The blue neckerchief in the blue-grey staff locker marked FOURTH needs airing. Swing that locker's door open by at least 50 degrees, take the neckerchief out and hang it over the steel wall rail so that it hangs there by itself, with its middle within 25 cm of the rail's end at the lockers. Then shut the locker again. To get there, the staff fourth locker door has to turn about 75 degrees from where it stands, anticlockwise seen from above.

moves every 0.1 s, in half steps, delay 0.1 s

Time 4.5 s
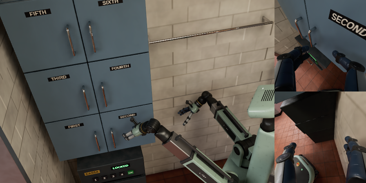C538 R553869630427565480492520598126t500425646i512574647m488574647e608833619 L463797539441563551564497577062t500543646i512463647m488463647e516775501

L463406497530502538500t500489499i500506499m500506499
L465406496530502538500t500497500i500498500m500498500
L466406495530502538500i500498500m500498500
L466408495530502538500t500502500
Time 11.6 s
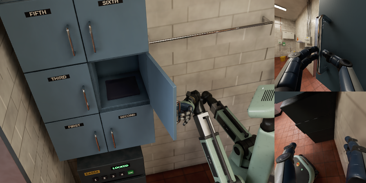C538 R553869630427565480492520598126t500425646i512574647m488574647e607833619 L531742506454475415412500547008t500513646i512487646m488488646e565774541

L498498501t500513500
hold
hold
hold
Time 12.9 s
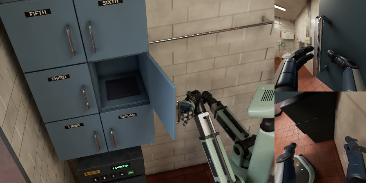C538 R553869630427565480492520598126t500425646i512574647m488574647e607833619 L532742507453475416413501549035t500527646i512475647m488474646e567774541

L526528550497524492500
L515548554498528489500
L494574555500530488500
L479592553502530487500
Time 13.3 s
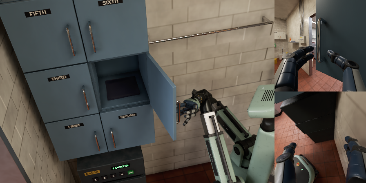C538 R553869630427565480492520598126t500425646i512574647m488574647e607833619 L536746515441476423420505560035t500527646i512475647m488474646e576777544

L462604549502530487500
L454608547503530486500
L445608544503530486500
L435606540503530486500
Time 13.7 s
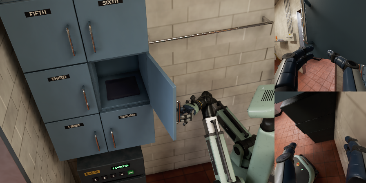C538 R553869630427565480492520598126t500425646i512574647m488574647e607833619 L531763525426481435433510573035t500527646i512474647m488474646e579789545

L425600535503530486500
L413592531502530485500
L404582527502530485500
L395574525500530486500
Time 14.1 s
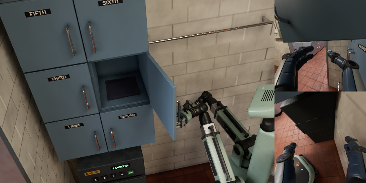C538 R553869630427565480492520598126t500425646i512574647m488574647e607833619 L519780532415488448447513584035t500527646i512474647m488474646e575800542

L389566522502530487500
L383560521502532487500
L380554518502534487500
L377546515502536487500
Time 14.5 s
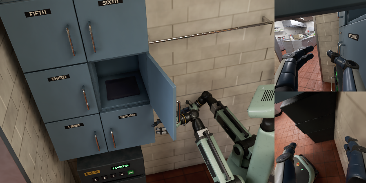C538 R553869630427565480492520598126t500425646i512574647m488574647e607833619 L500793536407495463463516591035t500527646i512474647m488474646e565807538

L377532511502538487500
L378516508502542487500
L390500505503546489500
L403486504504548491500
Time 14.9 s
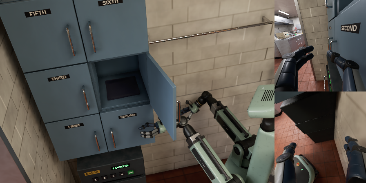C538 R553869630427565480492520598126t500425646i512574647m488574647e608833619 L479800539401502483484518597035t500527646i512474647m488474646e552809531

L422478504506548494500
L437476504505548497500
L448476504506548499500
L457476503506548501500
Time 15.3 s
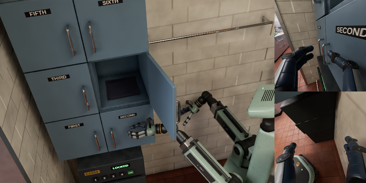C538 R553869630427565480492520598126t500425646i512574647m488574647e608833619 L464799541401508511512515598035t500527646i512474647m488474646e540806519

L464476503507546503500
L471476502507544503500
L478474502507542503500
L482474502507540503500
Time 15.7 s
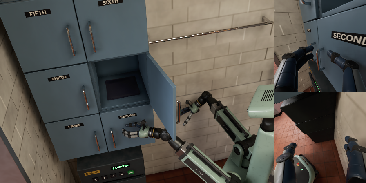C538 R553869630427565480492520598126t500425646i512574647m488574647e607833619 L458795543407507537538512592035t500527646i512474647m488474646e532804508

L485468502507540500500
L488464503507540500500
L492454503506544499500
L496450500506546501500
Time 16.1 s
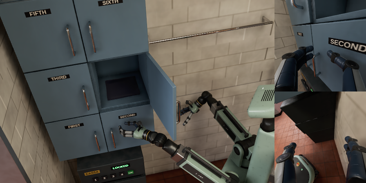C538 R553869630427565480492520598126t500425646i512574647m488574647e607833619 L455791544418504558558509581035t500527646i512474647m488474646e524801499

L497444499506548501500
L499442498506548501500
L502438499506548501500
L505436497504548500500
